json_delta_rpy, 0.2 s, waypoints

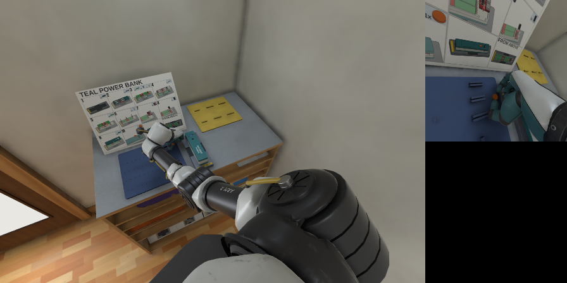R 613 -345 827, -1 0 -100, 54 -84 0, 11, tips 17 28 106, 18 66 107, 6 43 74, -10 40 66, -21 39 59. Base. Head -46 48. Camera 67 -61 1523, 46 -48 -75, -71 -70 1

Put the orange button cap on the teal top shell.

{"arm": {"position": {"x": 0.1, "y": -0.3, "z": -5.5}, "rotation": {"roll": 0.1, "pitch": 0.0, "yaw": -0.3}, "grip": 0.09, "thumb": {"thumb_x": 1.0, "thumb_y": 3.0, "thumb_z": -1.0}, "index": {"index_x": 1.0, "index_y": -4.0, "index_z": -1.0}, "middle": {"middle_x": 0.0, "middle_y": 0.0, "middle_z": -1.0}, "ring": {"ring_x": 0.0, "ring_y": 0.0, "ring_z": -1.0}, "little": {"little_x": 0.0, "little_y": 0.0, "little_z": -1.0}}, "base": {"forward": 0.1, "left": 0.0, "turn_left": 0.0}}
